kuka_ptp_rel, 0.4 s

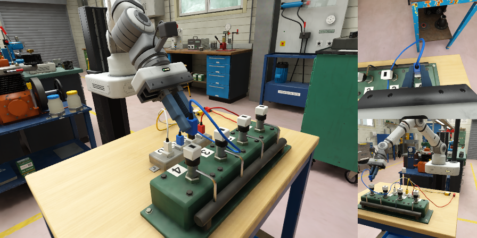R joints 29 49 80 58 21 -77, 772 -310 201, 67 -2 -74, -2 -100 1, 14. Torso joints 569. Base. Camera 1015 -579 357, -65 66 -38, 72 69 -5

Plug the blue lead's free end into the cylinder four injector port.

PTP_REL {A1 -0.09, A2 1.05, A3 -0.62, A4 0.87, A5 -0.29, A6 -0.88}
GRIP(0.0)
